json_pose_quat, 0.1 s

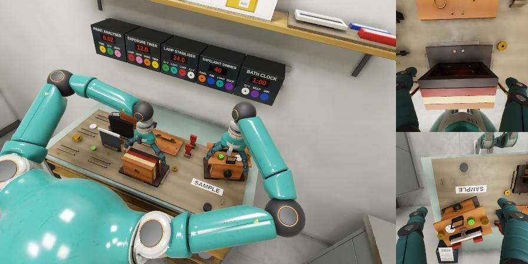R 427 -346 226, 0 0 -100, 0 100 0, 126, tips 0 -75 146, 12 74 147, -12 74 147. L 408 -9 119, 0 0 -100, -9 -100 0, 126, tips 0 88 138, 12 -87 139, -12 -94 134. Base. Camera -101 -327 823, 72 15 -68, 32 -94 13
{"right": {"position": [0.427, -0.346, 0.226], "rotation": [0.002, 0.000, -1.000, 0.001], "gripper": 0.126, "thumb": [0.000, -0.075, 0.146], "index": [0.012, 0.074, 0.147], "middle": [-0.012, 0.074, 0.147]}, "left": {"position": [0.408, -0.009, 0.119], "rotation": [0.002, 0.999, -0.043, -0.001], "gripper": 0.126, "thumb": [0.000, 0.088, 0.138], "index": [0.012, -0.087, 0.139], "middle": [-0.012, -0.094, 0.134]}, "base": [0.000, 0.000, 0.000]}

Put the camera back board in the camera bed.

{"left": {"position": [0.410, -0.007, 0.139], "thumb": [0.000, 0.089, 0.137], "index": [0.012, -0.086, 0.140], "middle": [-0.012, -0.087, 0.139]}}
